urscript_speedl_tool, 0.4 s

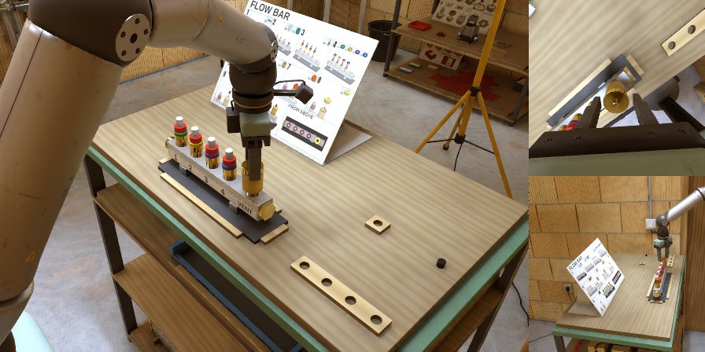R -12 508 724, 0 100 0, 13 0 -99, 52. Base. Camera 668, 1 59 80, 100 -2 0

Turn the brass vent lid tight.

speedl(in_tool([-0.001, 0.000, -0.001, 0.00, 0.00, -1.79]), a=5)
rq_move(134)
set_base([0.000, 0.000, 0.000])
